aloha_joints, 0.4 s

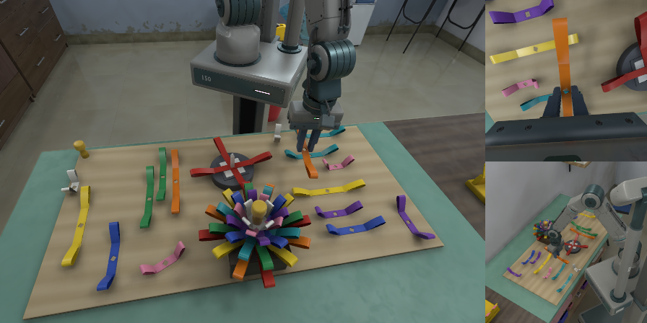R joints -44 31 2 118 -1 30 23, 371 313 104, 0 1 -100, 39 -92 -1, 17. Torso joints 593. Base. Camera 866 318 545, -64 -22 -74, -36 93 4
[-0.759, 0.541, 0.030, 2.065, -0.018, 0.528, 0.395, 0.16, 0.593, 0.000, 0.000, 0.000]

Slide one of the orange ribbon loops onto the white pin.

[-0.553, 0.481, 0.007, 2.128, -0.002, 0.532, 0.221, 0.11, 0.592, 0.000, 0.000, 0.000]
